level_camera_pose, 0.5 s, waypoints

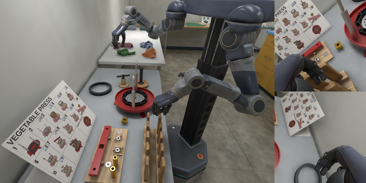R -118 305 1034, 0 100 0, -75 0 -66, 27, tips 15 26 125, 24 68 126, 6 68 125, -10 41 66, -21 39 60. L 125 492 554, 1 100 0, 100 -1 -8, 23, tips 15 -28 124, 24 -66 125, 7 -66 125, -10 -40 66, -21 -39 59. Base. Camera 666, 1 55 83, 100 -1 0
R470576508500600500425500434027t500500500i500500500m500500500r500500500l500500500 L531623388501600500600499492023t500500500i500500500m500500500r500500500l500500500 B500500500

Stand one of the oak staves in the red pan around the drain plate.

Rl501500499 L531629388501600500600499492023l501500501
